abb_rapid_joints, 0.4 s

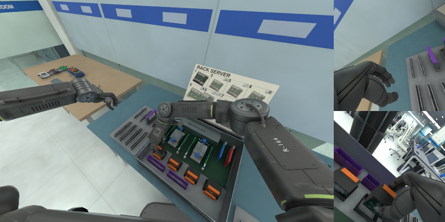R joints 83 7 -107 78 126 -68 -92, 398 70 102, 0 -1 -100, -86 50 0, 31, tips 13 17 104, 19 61 105, 6 61 105, -8 28 57, -18 33 46. L joints 112 69 -122 108 65 -49 50, 545 331 216, 0 0 -100, -100 0 0, 18, tips 13 -24 104, 20 -54 105, 6 -55 105, -8 -34 56, -18 -33 50. Torso joints 769. Base. Camera 135 9 635, 69 5 -72, 8 -100 0
T_ROB_R: MoveAbsJ [82.7,7.3,-106.8,78.1,125.7,-67.6,-91.5], vmax, fine, tool0;
T_ROB_R: g_MoveTo 31.5;
T_ROB_R: Set_thumb [12.5,17.1,104.5];
T_ROB_R: Set_index [18.7,61.3,105.4];
T_ROB_R: Set_middle [5.6,61.1,105.1];
T_ROB_R: Set_ring [-8.1,27.6,56.8];
T_ROB_R: Set_little [-17.5,32.9,45.9];
T_ROB_L: MoveAbsJ [112.0,69.0,-122.2,108.3,65.2,-49.0,50.3], vmax, fine, tool0;
T_ROB_L: g_MoveTo 17.5;
T_ROB_L: Set_thumb [12.8,-24.3,104.1];
T_ROB_L: Set_index [19.8,-54.3,104.8];
T_ROB_L: Set_middle [5.7,-54.6,104.9];
T_ROB_L: Set_ring [-8.4,-33.6,55.8];
T_ROB_L: Set_little [-17.9,-33.0,49.7];
Set_torso [769.5];
Set_base [0.0,0.0,0.0];

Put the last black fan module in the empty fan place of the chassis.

T_ROB_R: MoveAbsJ [81.0,6.7,-108.1,76.4,125.1,-66.5,-93.0], vmax, fine, tool0;
T_ROB_R: g_MoveTo 16.6;
T_ROB_R: Set_thumb [17.5,59.1,85.2];
T_ROB_R: Set_index [17.0,37.9,97.6];
T_ROB_R: Set_middle [4.4,39.0,96.1];
T_ROB_R: Set_little [-17.5,32.9,45.8];
T_ROB_L: g_MoveTo 17.8;
T_ROB_L: Set_thumb [12.9,-24.8,104.1];
T_ROB_L: Set_index [19.8,-55.1,105.7];
T_ROB_L: Set_ring [-8.7,-33.2,55.9];
T_ROB_L: Set_little [-17.7,-33.0,49.7];
Set_base [0.1,-0.2,0.0];
